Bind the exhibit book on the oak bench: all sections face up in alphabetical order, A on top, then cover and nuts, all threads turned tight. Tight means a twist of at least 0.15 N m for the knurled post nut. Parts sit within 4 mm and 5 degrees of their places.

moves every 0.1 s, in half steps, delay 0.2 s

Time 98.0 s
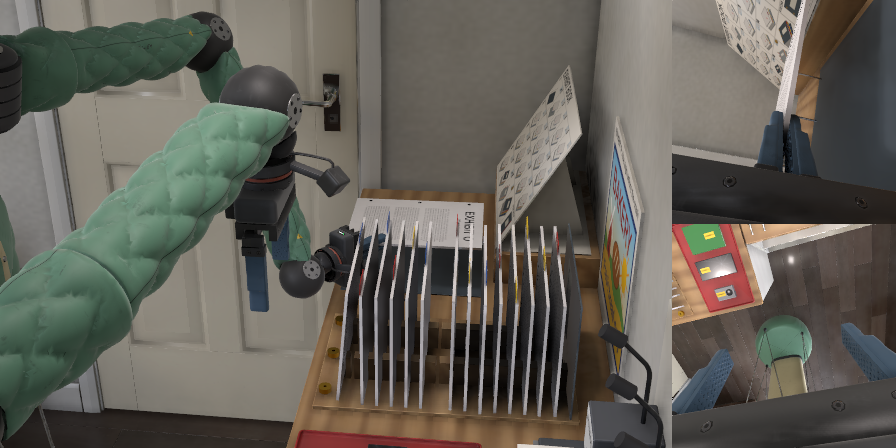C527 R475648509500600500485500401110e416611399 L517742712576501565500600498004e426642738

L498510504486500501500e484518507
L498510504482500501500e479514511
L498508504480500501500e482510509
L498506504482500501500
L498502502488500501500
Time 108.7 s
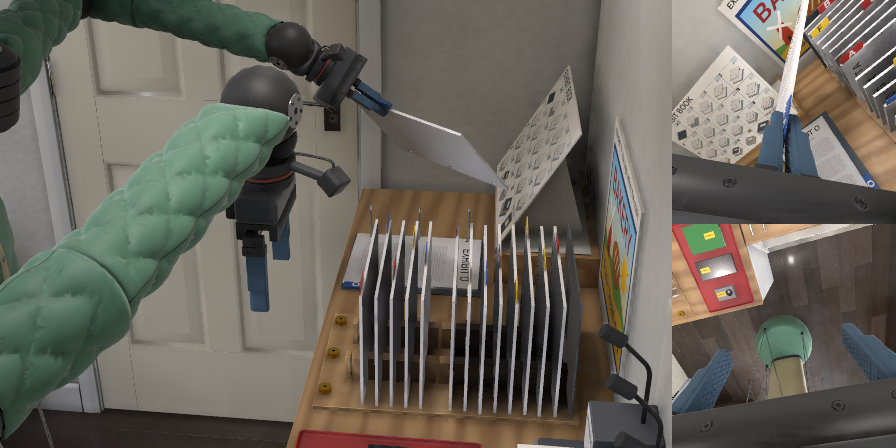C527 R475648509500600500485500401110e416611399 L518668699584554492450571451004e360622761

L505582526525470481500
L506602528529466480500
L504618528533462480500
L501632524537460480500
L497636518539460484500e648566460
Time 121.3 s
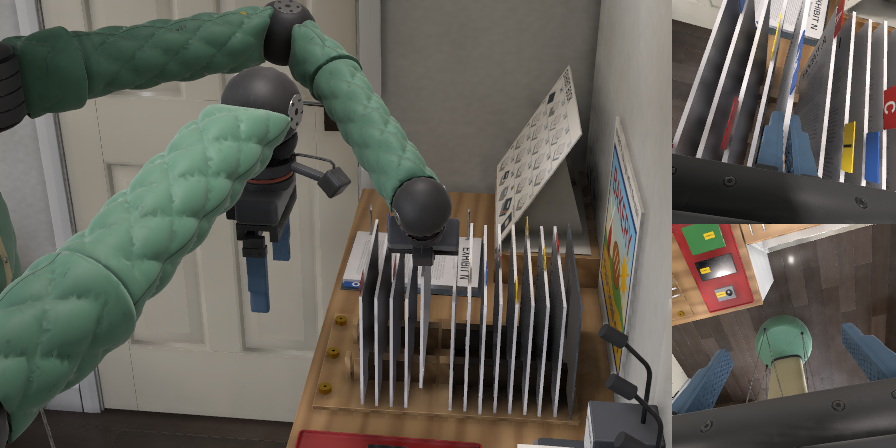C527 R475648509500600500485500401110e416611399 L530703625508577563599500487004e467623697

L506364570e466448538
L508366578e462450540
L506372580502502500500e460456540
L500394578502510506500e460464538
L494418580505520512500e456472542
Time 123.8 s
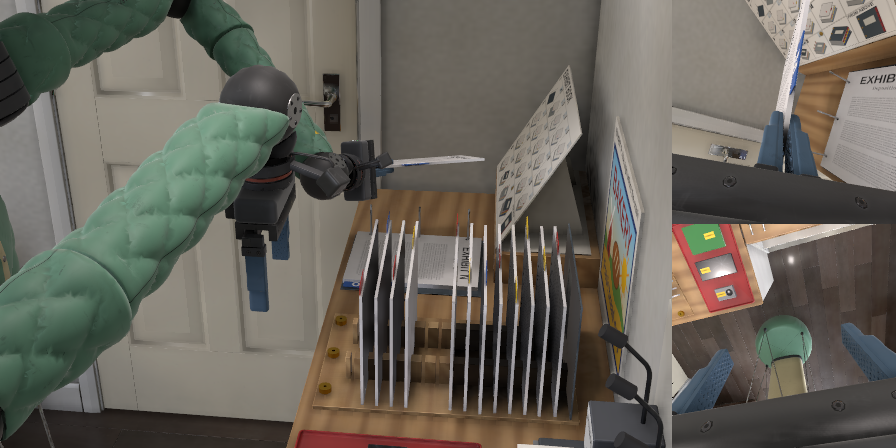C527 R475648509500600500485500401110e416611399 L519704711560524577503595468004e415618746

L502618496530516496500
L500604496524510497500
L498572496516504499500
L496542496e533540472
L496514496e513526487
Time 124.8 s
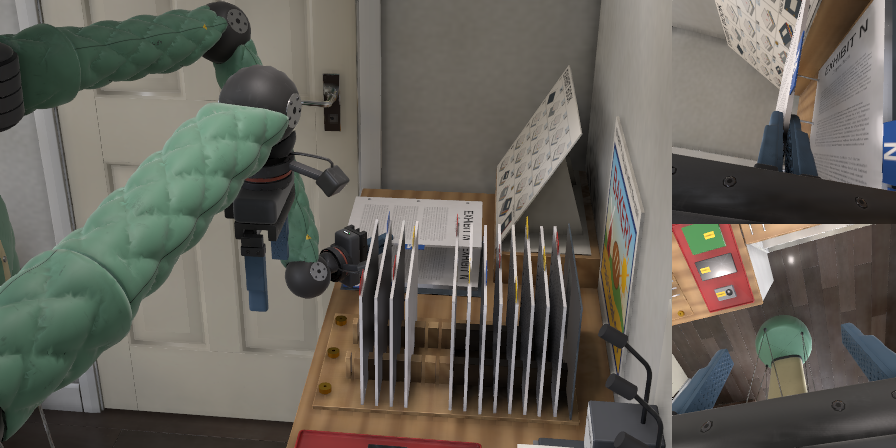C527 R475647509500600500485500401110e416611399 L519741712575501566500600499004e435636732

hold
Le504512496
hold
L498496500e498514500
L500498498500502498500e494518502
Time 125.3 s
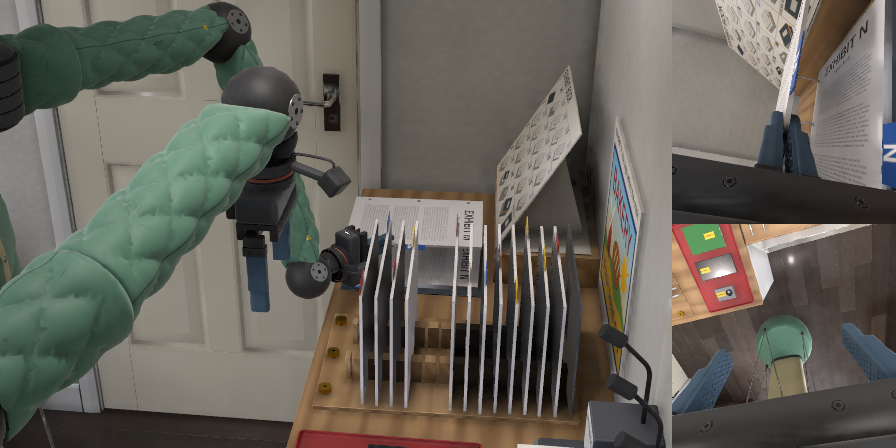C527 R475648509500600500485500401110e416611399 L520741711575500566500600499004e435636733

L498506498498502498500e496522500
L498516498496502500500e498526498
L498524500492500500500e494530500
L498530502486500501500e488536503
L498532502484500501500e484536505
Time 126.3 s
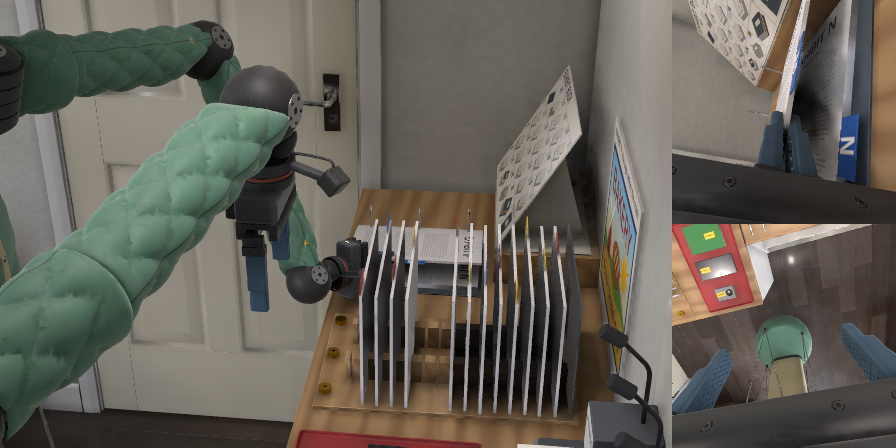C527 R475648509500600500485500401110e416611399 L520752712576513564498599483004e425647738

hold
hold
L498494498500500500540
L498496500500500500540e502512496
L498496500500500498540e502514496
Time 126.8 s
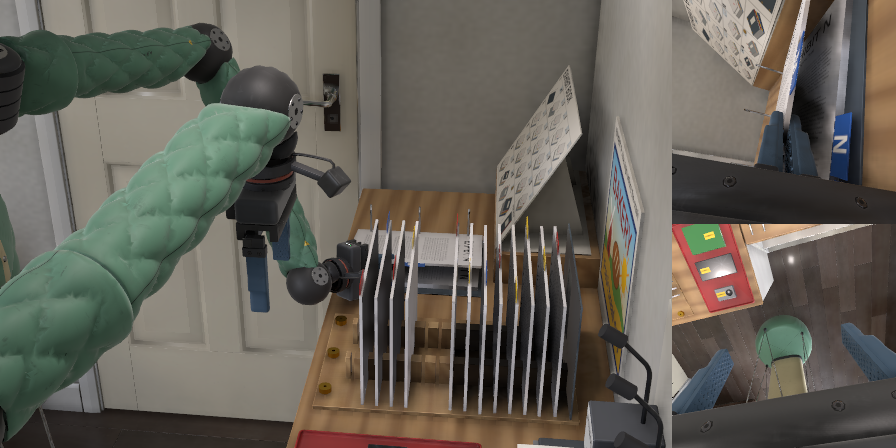C527 R475648509500600500485500401110e416611399 L520753712575514564497598482004e425648738

L496498500502500498525e504512496
L498494498
hold
hold
L498496498
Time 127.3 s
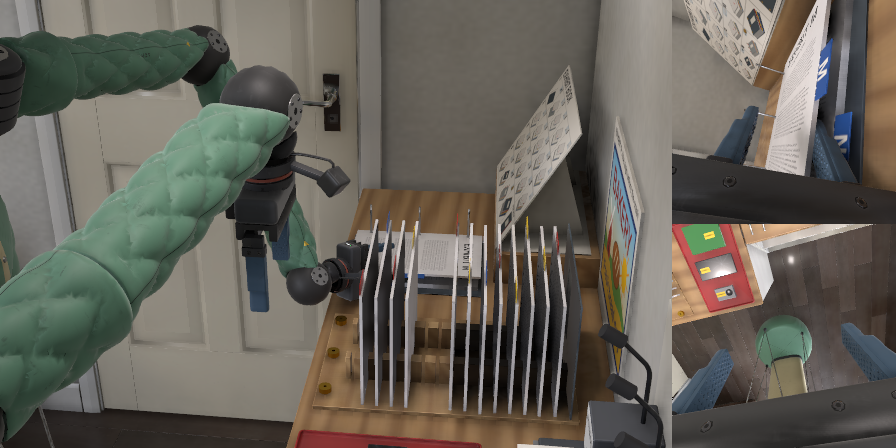C527 R475648509500600500485500401110e416611399 L520753712575514564497598482051e424649738

L494496496498500500500e498512498
L485496491492500500500
L473496483486500503500
L460494470478500503500
L450492463472500504500
L448486465466500506500
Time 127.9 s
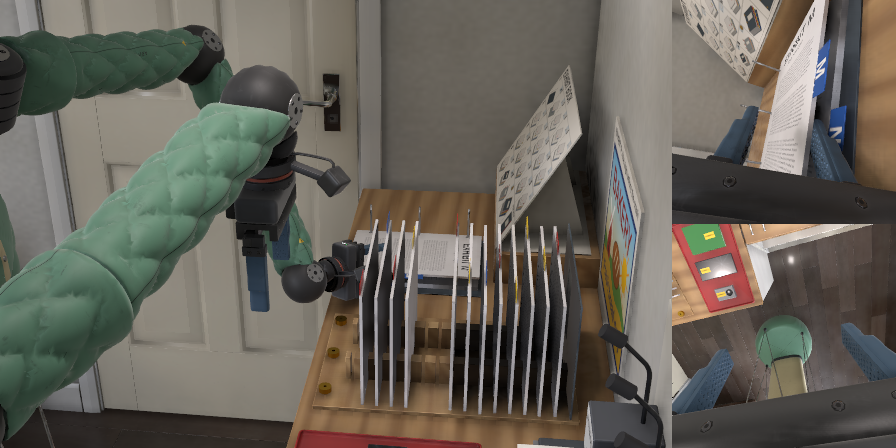C527 R475648509500600500485500401110e416611399 L517754710575519563496597476051e421650740

L454470470464502506500
L465444480460502506500
L477420485458506506495
L487396489456514508500
L495388488459522510488
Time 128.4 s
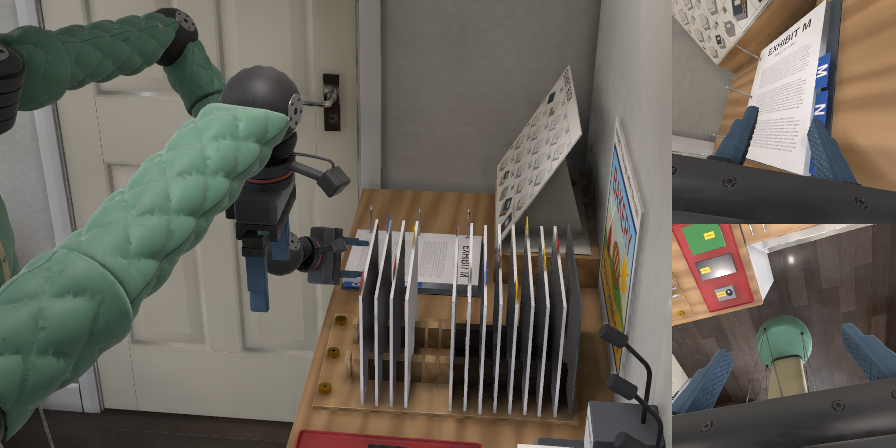C527 R475648509500600500485500401110e416611399 L506746703574541553491584447051e407643748

L503384484459534512500
L513392473463542512491
L526404463469546512500
L537414452473546514492
L545422449477542513500
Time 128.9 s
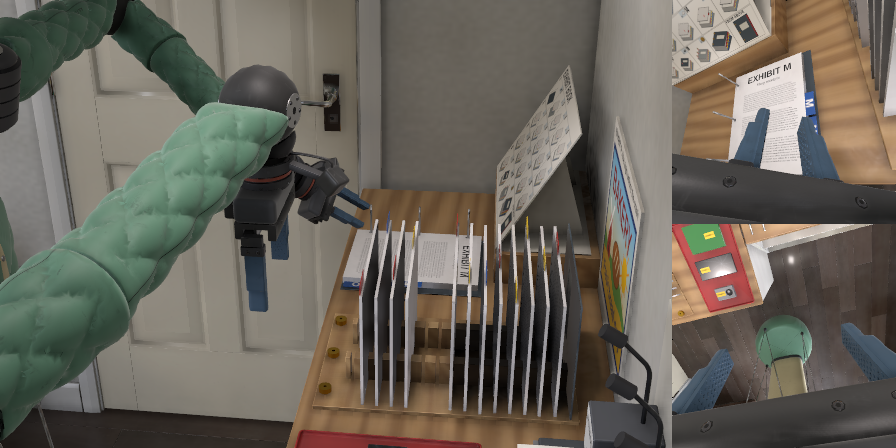C527 R474647509500600500485500401110e416611399 L506720698577562515467559427030e377629759

L547430447479536513500
L545434447481534513494
L543440446483534513500
L541446448485534515500
L541450446485534517500
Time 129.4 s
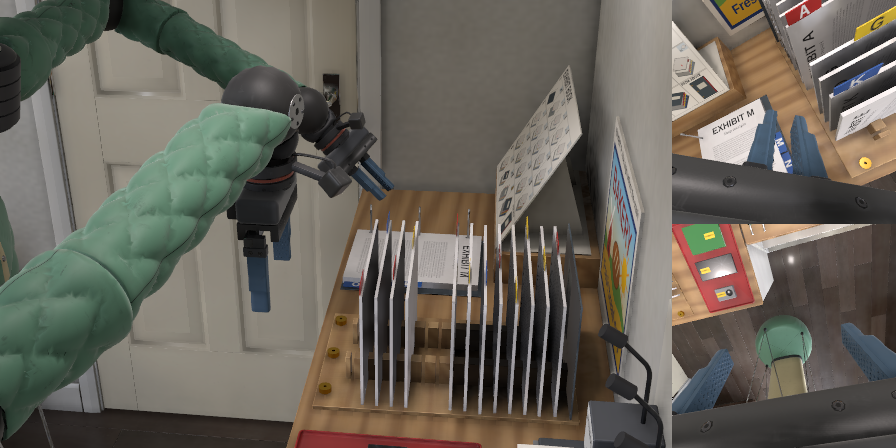C527 R475648509500600500485500401110e416611399 L518702685567571478437540434016e375627759

L545460441483538521500
Re508506506 L552474433483544525500e616502468
L560486425485550527497e642500454
L562492424487552527500
L562502420491554525500
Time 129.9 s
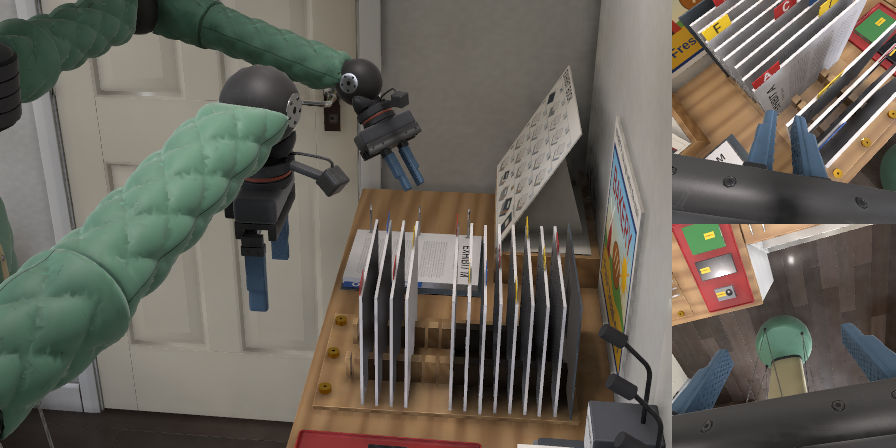C527 R475648509500600500485500401110e416611399 L531693671541576449412518456016e393628755

L568506418495556518500
L570516420499552510500
L574524420500546504500e648524394
L564526432500532502500e621520403
L549520449500520500500
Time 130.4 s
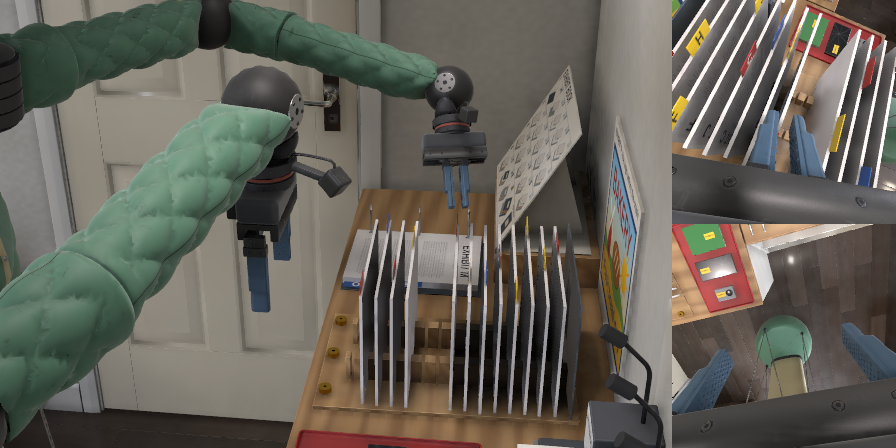C527 R475648509500600500485500401110e416611399 L548696651500576435400501500013e429631738

L525512477
L507500490502502498500
hold
hold
L498508500
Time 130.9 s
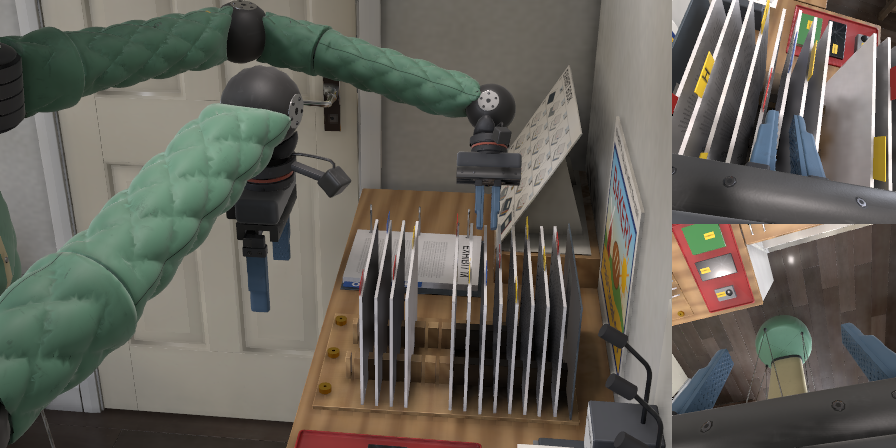C527 R475648509500600500485500401110e416611399 L558700642492576436401500513013e445633724

L500522498
L498542498
L498552498
L496556498e523528475
L498546498500500500500e521522475
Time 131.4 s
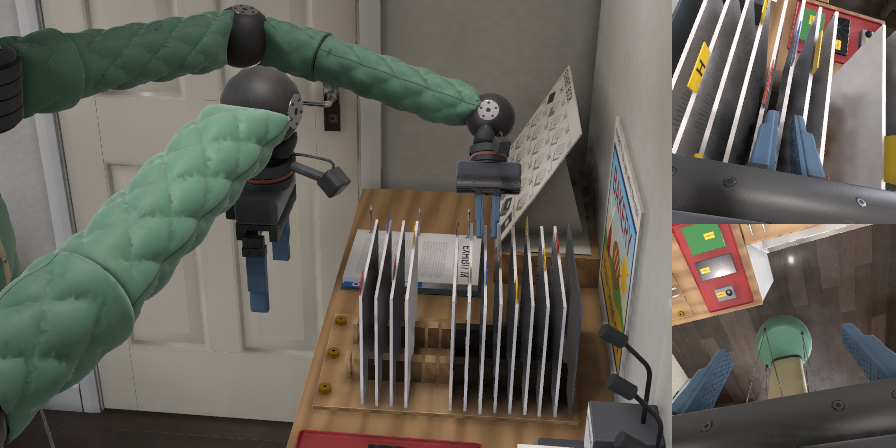C527 R475648509500600500485500401110e416611399 L558707642492577436401500513013e446635723

L496528498
L496516498
hold
hold
L498496498
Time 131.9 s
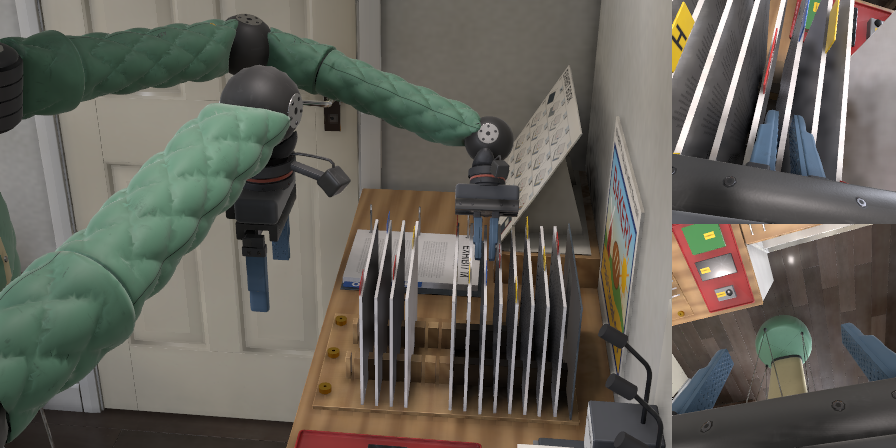C527 R475648509500600500485500401110e416611399 L558716643492576436401500513013e447639722

L498496498500500500487
hold
hold
hold
hold
hold
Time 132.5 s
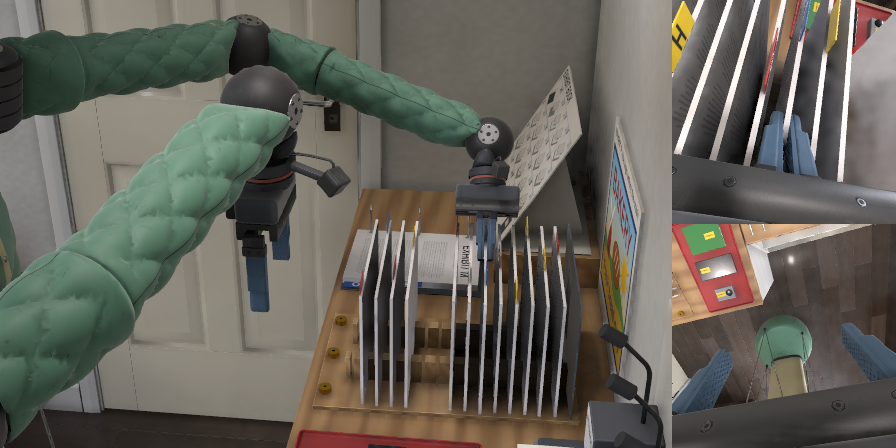C527 R475648509500600500485500401110e416611399 L558716642492576436401500513004e447640722

L496478498
L496456498
L498420500e512476493
L498394502e510466495
L499372516e504462500
L502366532e498462502
L505364554e500460502
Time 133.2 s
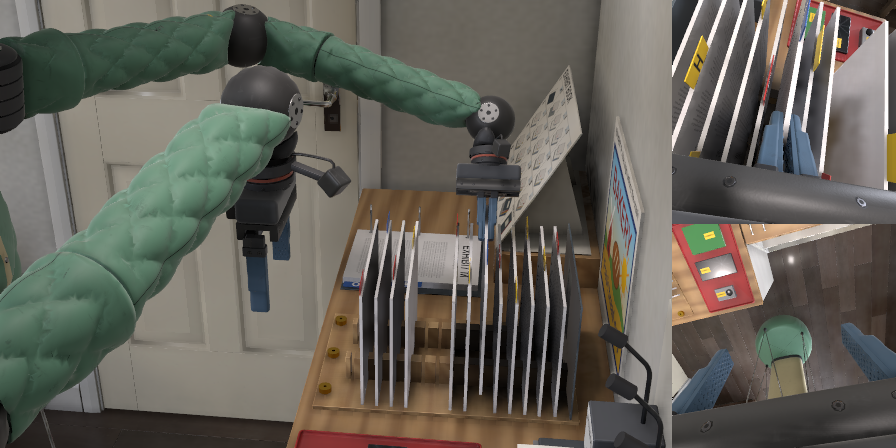C527 R475648509500600500485500401110e416612399 L558703643491577436401500513004e445634724

L506366566e502464500
L506368574e502466498
L506370574498498498500e502466498
L496390568498490494500e487474511
L483414563499480488500
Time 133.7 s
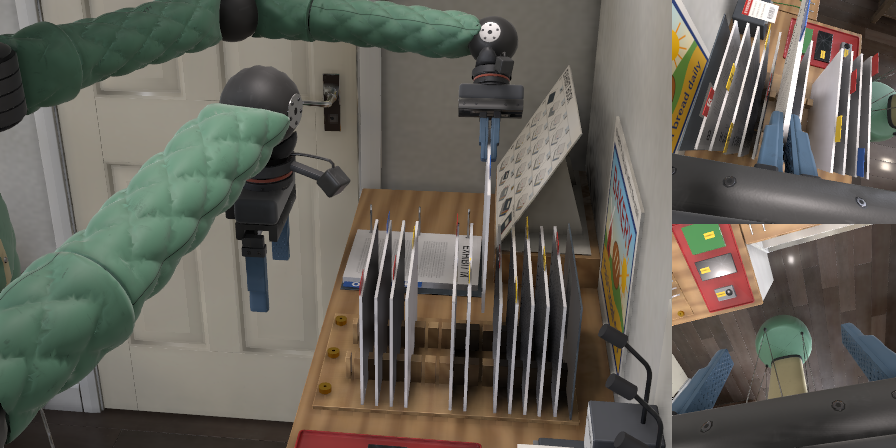C527 R475647509500600500485500401110e416611399 L559670657491577436401500513004e441623728

L467452556501468480500
L459478550500462472500
L454498547502458466500
L454508545504458462500
L454516543508458462500
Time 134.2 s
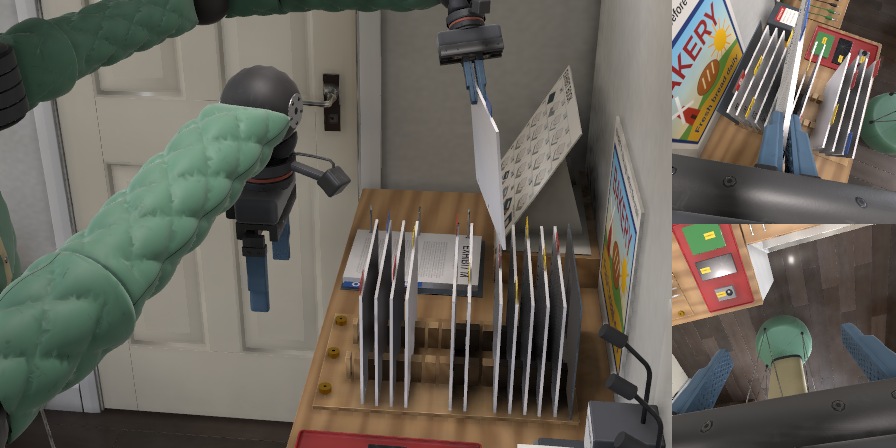C527 R475648509500600500485500401110e416611399 L555653673515577437401514493004e423619741

L456522542512460461500
L456526540516460463500
L458526538516464467500
L458528538516466469500
L460530536517470473500
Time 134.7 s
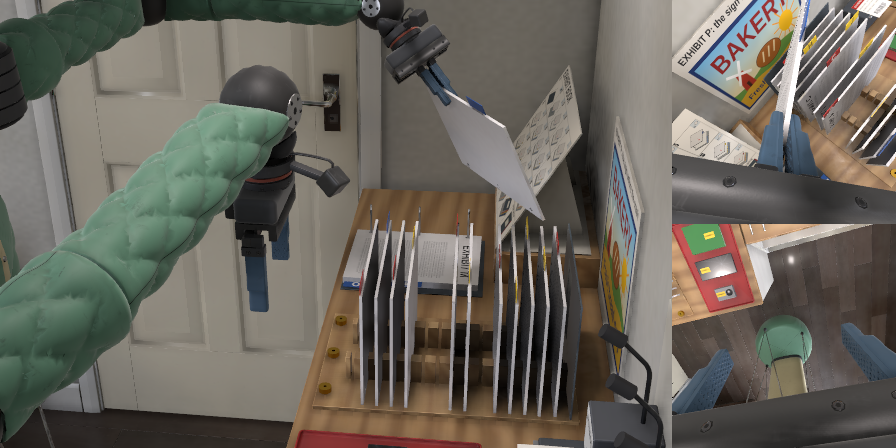C527 R475648509500600500485500401110e416612399 L545658685561568459421547461004e393624755

L462532534517472477500
L462540534519472477500
L464548532519472479500
L462556532521470481500
L462568534523470481500
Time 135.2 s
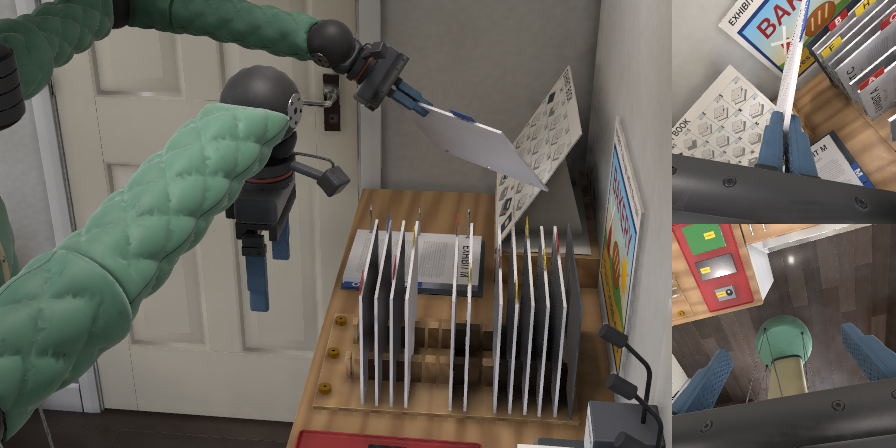C527 R475648509500600500485500401110e416612399 L535667695583555489448570452004e377626759

L460580536525470481500
L458602538529466480500
L458616538533462480500
L462632534539458482500e607528476
L471634526539460486500e636540460
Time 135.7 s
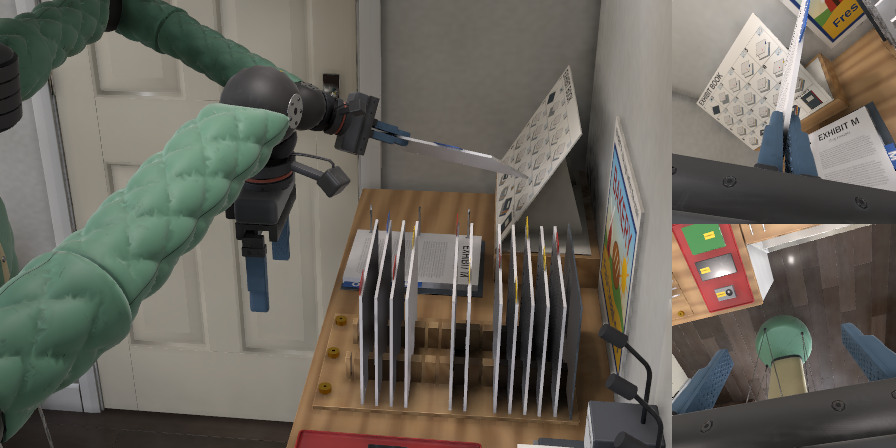C527 R475648509500600500485500401110e416612399 L526686704589538523474587457004e376628759

L481638517539462488500e653550447
L487642511539468490500e655566435
L492630504536478492500
L494614500530488496500
L494584500520494499500
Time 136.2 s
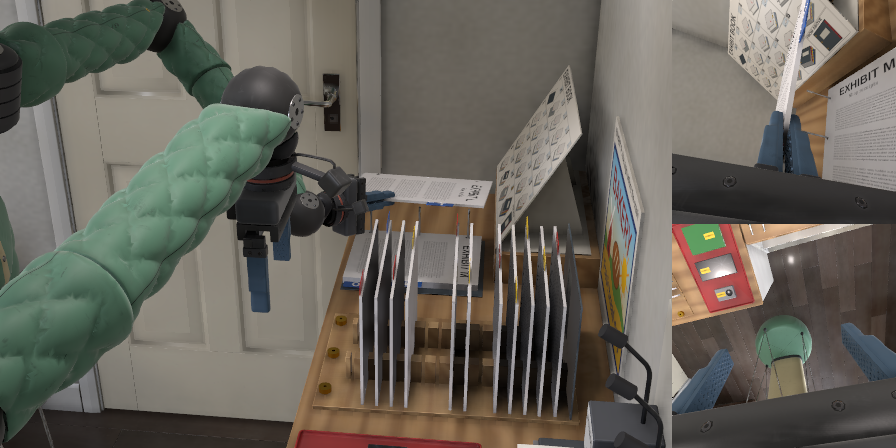C527 R475648509500600500485500401110e416612399 L520721711579512561497599484004e405638750

L494550500512498499500
L496522498
L498504498
hold
hold
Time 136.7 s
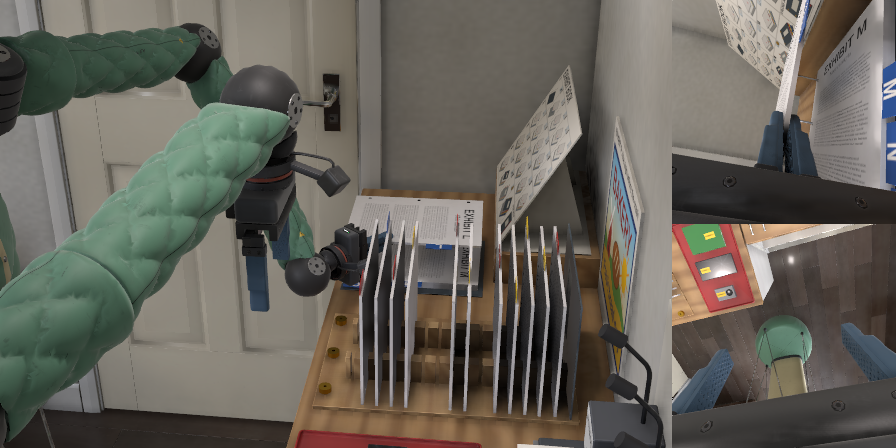C527 R475648509500600500485500401110e416611399 L519741712575501566500600499004e419649741

L498496498504500498500
hold
hold
hold
L498494498
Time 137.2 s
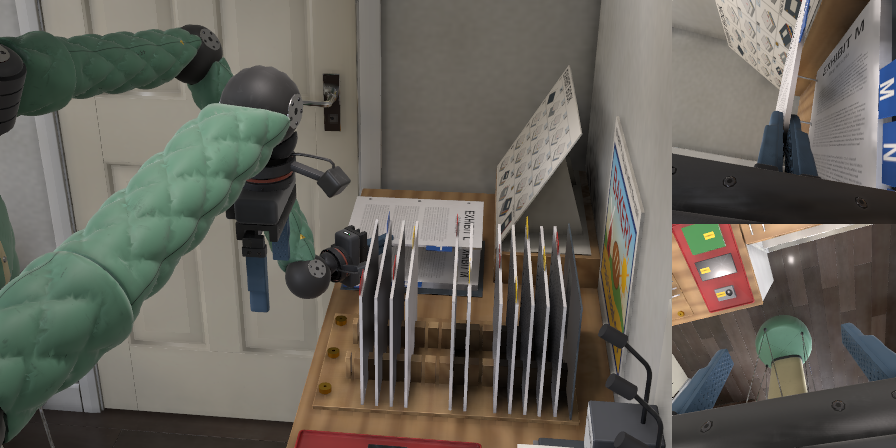C527 R475648509500600500485500401110e416612399 L520742711575500566500600500004e420650741

L498498498500500498500
L500506498498500498500e517504489
L500516500494500500500e519506487
L500526500490500501500
L498534500486500501500
L496536500484500501500
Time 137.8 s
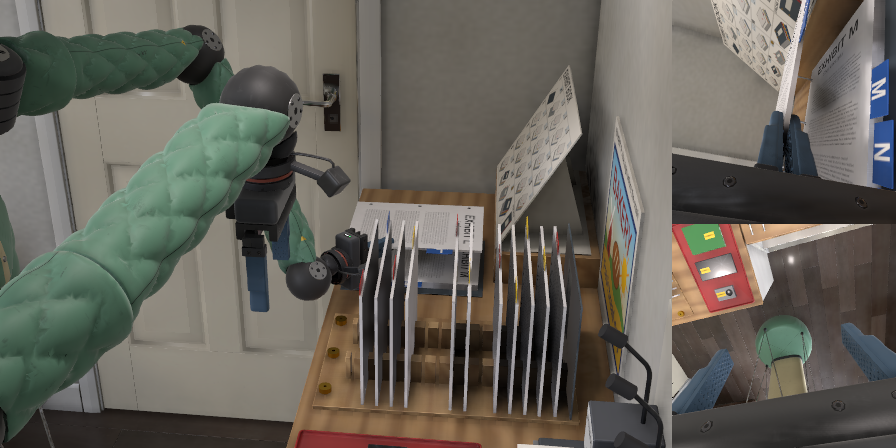C527 R475648509500600500485500401110e416612399 L520744712575503566500600496004e421650740

L498528500486500501500
L498516500492500500500
L498506498
hold
hold
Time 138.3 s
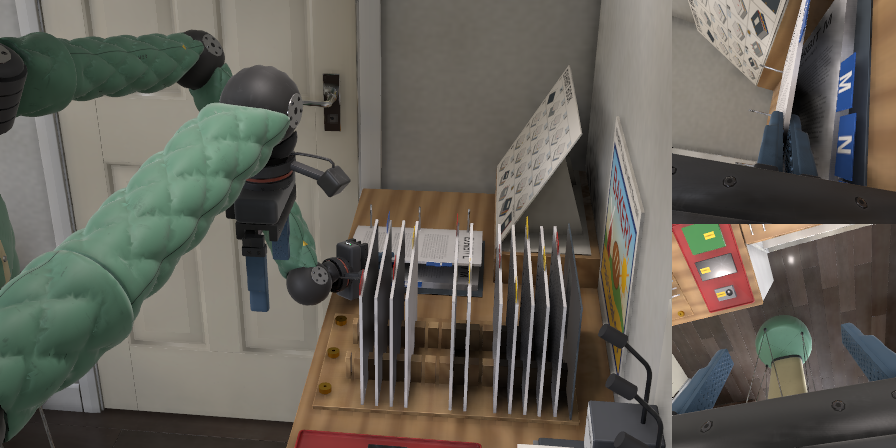C527 R475648509500600500485500401110e416611399 L520753712575512565498599484004e421652740

hold
hold
L498494500500500500540
L498496500
hold
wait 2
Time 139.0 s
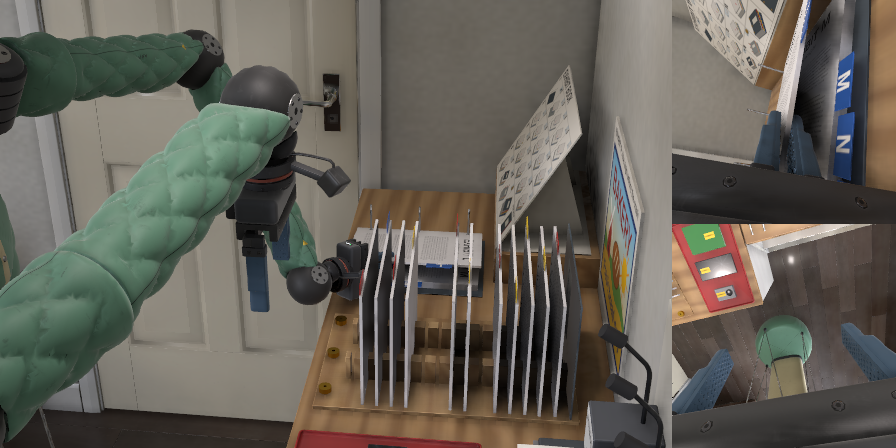C527 R475648509500600500485500401110e416611399 L520753712575513565497599483019e421652740

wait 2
L498496498
L496496496498500500500
L489496491494500500500
L479494485490500501500
L465494474480500503500
